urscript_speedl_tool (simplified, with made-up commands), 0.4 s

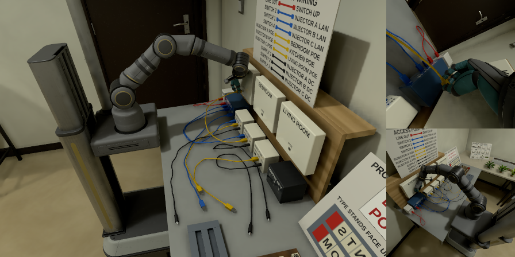R 184 543 1073, 25 97 5, -21 0 98, 6, tips 12 30 104, 26 47 103, 6 50 105. Base. Camera 1455, -4 58 82, 100 7 0

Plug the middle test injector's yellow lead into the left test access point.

speedl(in_tool([-0.013, -0.003, 0.004, 0.00, 0.00, 0.00]), a=5)
rq_move(255)
set_thumb([0.004, 0.005, -0.004])
set_index([-0.002, -0.003, 0.001])
set_middle([0.000, -0.005, 0.000])
set_base([0.000, 0.000, 0.000])
